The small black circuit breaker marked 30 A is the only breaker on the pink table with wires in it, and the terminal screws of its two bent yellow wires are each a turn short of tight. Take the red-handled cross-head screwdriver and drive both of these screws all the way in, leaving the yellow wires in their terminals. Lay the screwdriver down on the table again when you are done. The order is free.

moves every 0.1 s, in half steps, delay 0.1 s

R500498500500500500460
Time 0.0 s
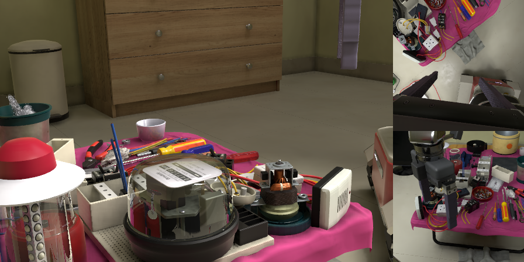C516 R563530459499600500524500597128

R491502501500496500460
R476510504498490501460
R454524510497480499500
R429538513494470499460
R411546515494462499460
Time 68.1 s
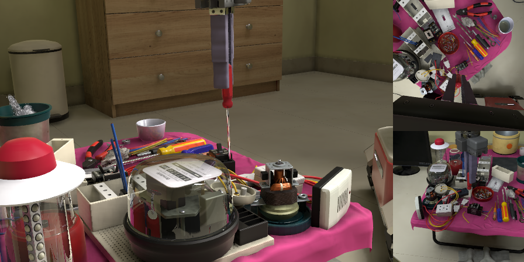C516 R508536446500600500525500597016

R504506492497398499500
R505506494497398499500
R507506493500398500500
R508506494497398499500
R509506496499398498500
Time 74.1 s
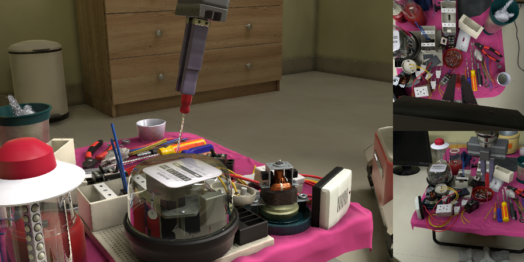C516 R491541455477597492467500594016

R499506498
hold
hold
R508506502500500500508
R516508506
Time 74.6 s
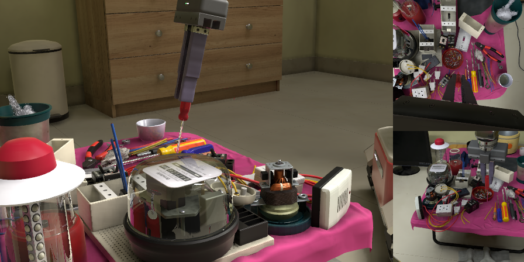C516 R490543455477597492467500594016

R532516512501500497500
R551526518503500491500
R561534521505500487508
R562540523506500484500
R559544522507500483500
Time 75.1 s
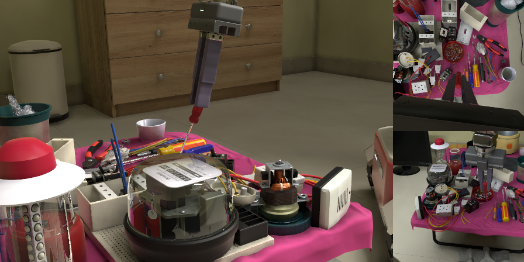C516 R499547457480598493467500594017

R555548520506500481500
R551552518506500481500
R545554515506500484500
R538558513505500487500
R532560512503500491500
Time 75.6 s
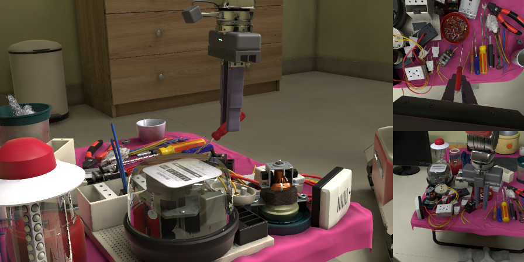C516 R512561462495600498467500594017

R525558507
R516550506
R509536503
R504522502500500500500
R500508500
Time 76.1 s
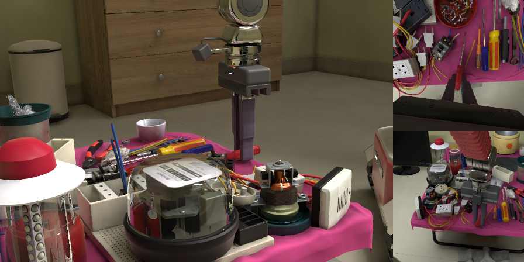C516 R518575464500600500467500594017

hold
hold
R502500499500500500522
hold
hold
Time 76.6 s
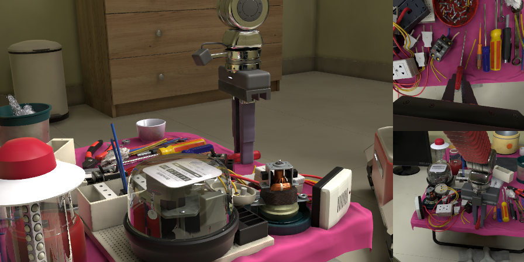C516 R518576464500600500467500594016

hold
hold
hold
hold
hold
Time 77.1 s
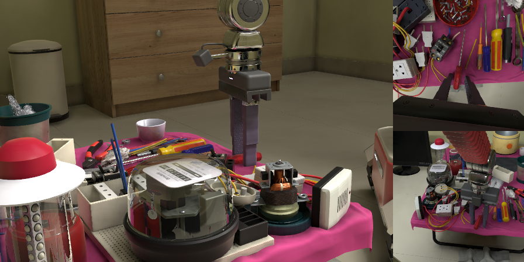C516 R518576464500600500467500594038

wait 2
R499494503
R500484500
R499468498500504500500
R501454497500514500500
R502448496500530500500
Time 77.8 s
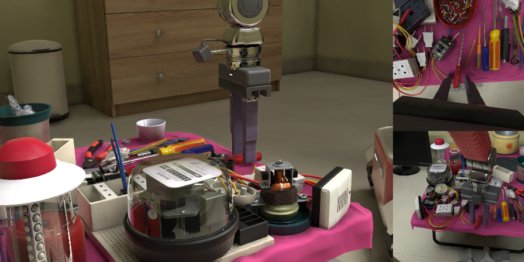C516 R518574464500600500468500595038

R504458492499550498500
R506472491501564497500
R506480491499574496500
R505480489499576498500
R505480489499576498500
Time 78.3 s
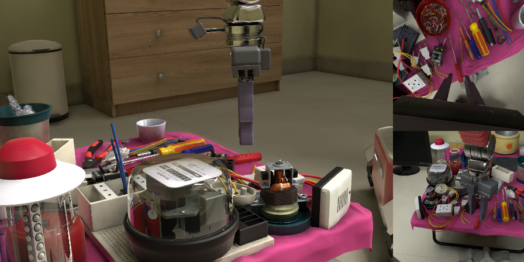C516 R519565462501600499513501599038

R508484490499570498500
R503486493499554498500
R502490496499536498500
R501494497499518498500
R502496499500506500500
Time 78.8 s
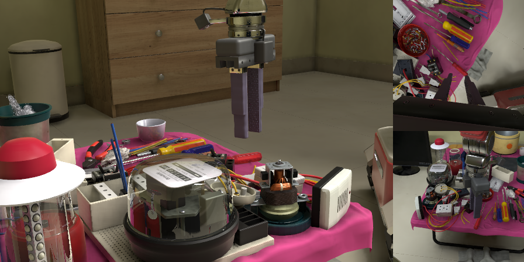C516 R520561460501600497562502578038

R500498500
hold
hold
R501500497500516500475
R504506495500538500500
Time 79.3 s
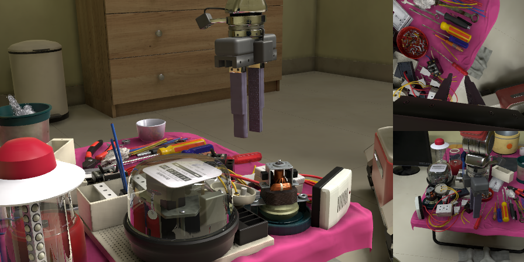C516 R520561460501600497565502576038

R504510492499558498500
R505514489499570498500
R505514489499576498500
R506514488499578498500
R504514488499576498500
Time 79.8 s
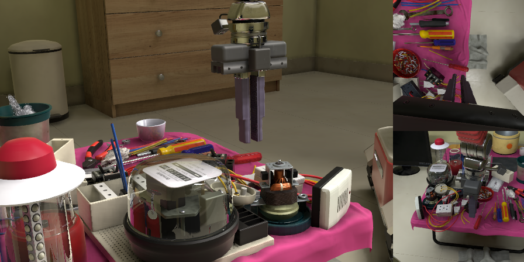C516 R521565458501600496594501535013

R505516489499570498500
R503520493500548500500
R501524497498526501500
R502526499500510500500
R500518500
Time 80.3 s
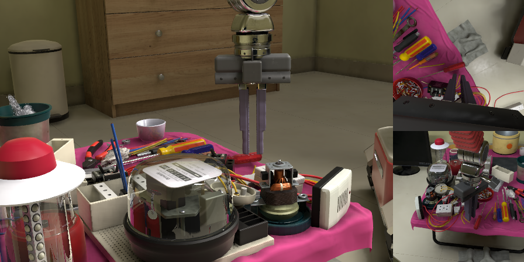C516 R521570456499600495599500486013

R500510500
hold
hold
hold
R500504500498498501500
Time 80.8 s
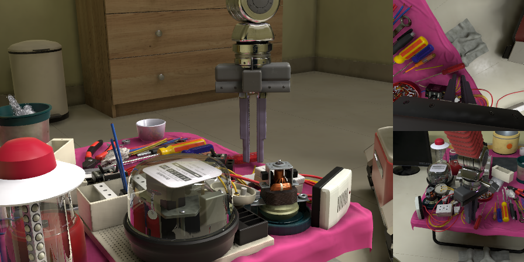C516 R521573456500600495599500484013

R502514499
R502518499500498500500
R502514499
R500506500
hold
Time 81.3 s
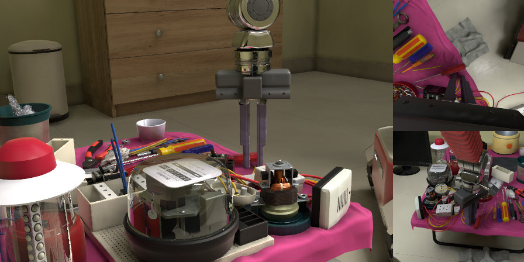C516 R521576455499600495599500485013

hold
R503502501500500500497
hold
R503500501
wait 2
R503500501500500500497
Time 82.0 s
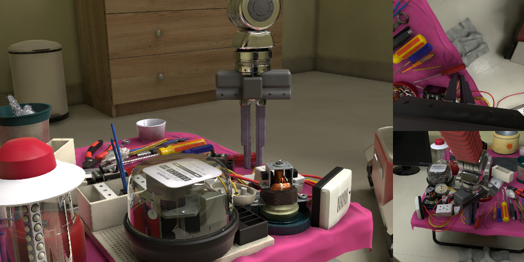C516 R521576455499600495599500485010

hold
R503500501500500500497
hold
hold
R504498502
R505496504
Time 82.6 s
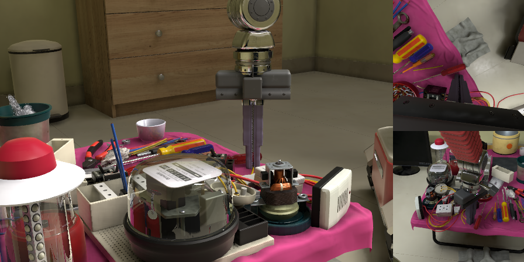C516 R521576456499600495599501485002

R505496507500500500506
R505494507
R505492504504502502500
R504488502506506505500
R506488501511510509500
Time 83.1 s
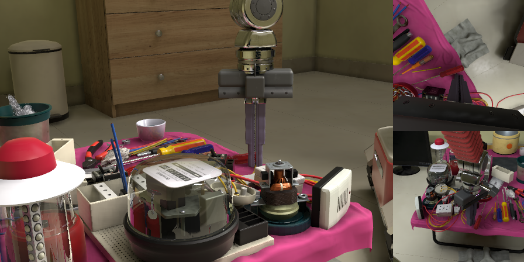C516 R522576457498600496599501485002

R506486501512514511500
R510488500514516513500
R510490500516516513500
R509494499516514513500
R509496499515514514500
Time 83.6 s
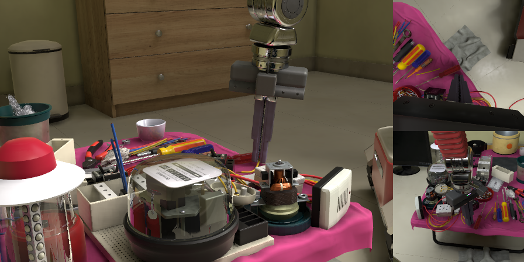C516 R524573457489599507596513474003

R507496500512514511500
R504496499511510509500
R503496501506506505500
hold
R500498500
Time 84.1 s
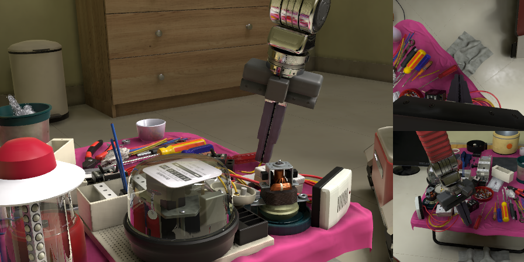C516 R526573457482596519591524467003

hold
R500498500
R496498501
R494498502
R492498503501500502500
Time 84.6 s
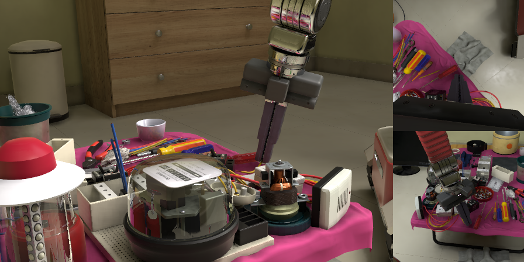C516 R526573457482596519591524467003

R492498503
R496498501501502502500
hold
hold
hold
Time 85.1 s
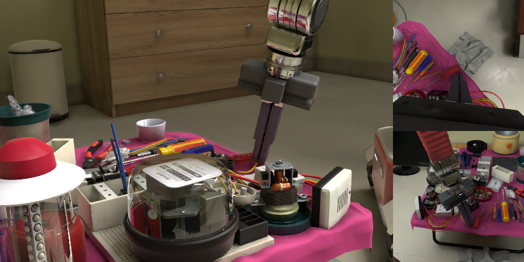C516 R524573457481596520591525466003

R497498499498500501500
R496500501497502502500
R496500501497502502500
R496500501497502502500
hold
hold
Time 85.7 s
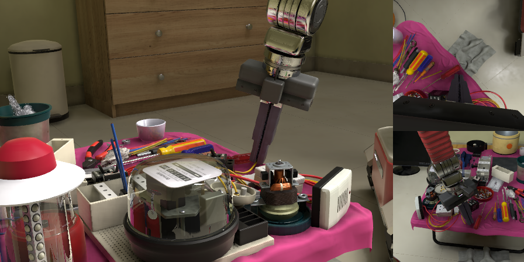C516 R523574457480596518590526464003

R500498500
hold
hold
R500498500497500499500
R498500501496500501500
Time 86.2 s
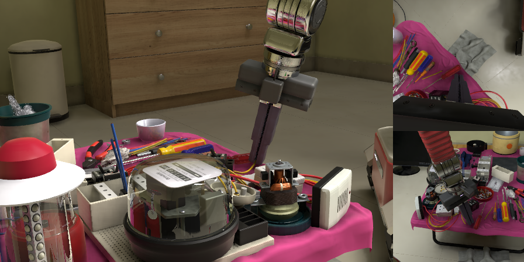C516 R523574457480596517590526464003

R498500501496500501500
R498500501496500501500
hold
hold
hold
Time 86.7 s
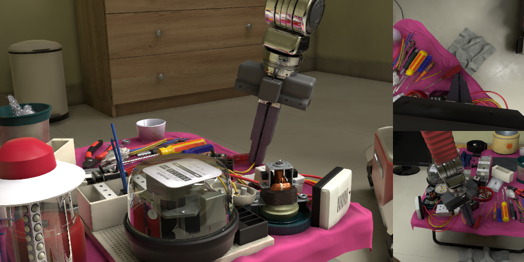C516 R523574457479597514590525463003

hold
hold
R497498499497500499500
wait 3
R500498500500500500510
hold
hold
